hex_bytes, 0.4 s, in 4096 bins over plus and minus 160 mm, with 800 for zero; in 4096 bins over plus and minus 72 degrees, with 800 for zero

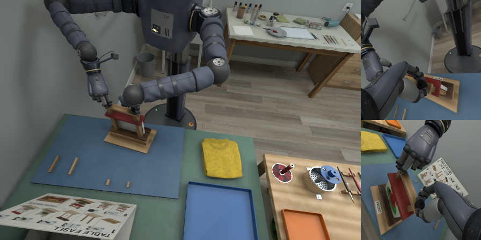R -300 628 568, -1 100 0, 38 0 -92, 20, tips 12 30 124, 24 63 125, 7 67 125, -10 43 56, -22 41 51. L -164 629 527, -1 100 0, 46 1 -89, 19, tips 17 -29 124, 24 -62 125, 6 -65 125, -10 -43 56, -22 -42 51. Base. Camera 922, 5 80 60, 100 -6 0

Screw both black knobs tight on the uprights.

7F78097F77FE805B54F2F8268457D78017D77FF7FF7D47E98008008008008008008047FA802808805B52F4F7EF7F77FE7F9817800800800800800800800800800800800800800
